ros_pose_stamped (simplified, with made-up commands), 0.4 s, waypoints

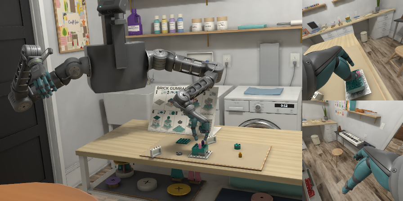R 380 -383 393, 11 41 -91, 97 -26 0, 96, tips 15 -12 123, 21 106 124, 4 106 125, -13 107 122. L 510 270 103, 29 -16 -94, -64 -77 -6, 15, tips 15 -26 125, 15 -67 126, 6 -44 74, -10 -40 66. Base. Camera 1935 -416 645, -93 29 -21, 31 95 -7
right_pose: {position: {x: 0.3803, y: -0.3827, z: 0.3933}, orientation: {x: -0.774, y: -0.596, z: -0.170, w: 0.131}}
right_gripper: {position: 0.0960}
right_thumb: {thumb_x: 0.0149, thumb_y: -0.0121, thumb_z: 0.1231}
right_index: {index_x: 0.0211, index_y: 0.1057, index_z: 0.1242}
right_middle: {middle_x: 0.0040, middle_y: 0.1063, middle_z: 0.1253}
right_ring: {ring_x: -0.0125, ring_y: 0.1067, ring_z: 0.1216}
left_pose: {position: {x: 0.5100, y: 0.2705, z: 0.1029}, orientation: {x: 0.925, y: -0.341, z: 0.166, w: 0.028}}
left_gripper: {position: 0.0150}
left_thumb: {thumb_x: 0.0147, thumb_y: -0.0256, thumb_z: 0.1247}
left_index: {index_x: 0.0152, index_y: -0.0675, index_z: 0.1258}
left_middle: {middle_x: 0.0064, middle_y: -0.0436, middle_z: 0.0739}
left_ring: {ring_x: -0.0099, ring_y: -0.0400, ring_z: 0.0662}
base: {forward: 0.0000, left: 0.0000, turn_left: 0.000}

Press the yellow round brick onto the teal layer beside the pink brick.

right_pose: {position: {x: 0.3801, y: -0.3826, z: 0.3928}, orientation: {x: -0.774, y: -0.596, z: -0.170, w: 0.131}}
left_pose: {position: {x: 0.5542, y: 0.4075, z: 0.1005}, orientation: {x: 0.949, y: -0.177, z: 0.258, w: 0.038}}
left_gripper: {position: 0.0154}
left_thumb: {thumb_x: 0.0148, thumb_y: -0.0253, thumb_z: 0.1247}
left_index: {index_x: 0.0150, index_y: -0.0680, index_z: 0.1259}
left_middle: {middle_x: 0.0062, middle_y: -0.0436, middle_z: 0.0737}
left_ring: {ring_x: -0.0098, ring_y: -0.0400, ring_z: 0.0655}
